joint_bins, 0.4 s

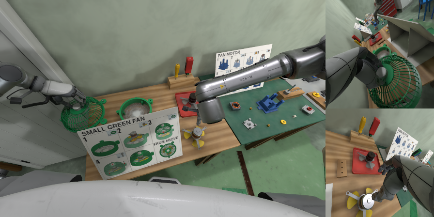R joints 83 48 -102 127 -139 85 -52, 480 -155 166, 0 1 -100, 94 -35 0, 72, tips 11 7 134, 25 95 136, 6 95 136, -12 95 131. L joints -4 73 6 117 102 -73 -49, 452 454 225, 1 0 -100, -35 94 0, 29, tips 15 -27 134, 25 -73 136, 7 -72 135, -11 -66 131. Torso joints 883. Base. Head 5 56. Camera 126 8 730, 56 4 -83, 8 -100 0

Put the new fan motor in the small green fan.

104 108 123 126 116 156 165 178 128 128 128 128 128 128 128 128 128 128 128 128 128 128 128 128 128 128 128 35 127 128 128 128 128 128 128 128 128 128 128 128 128 128 128 128 128 128
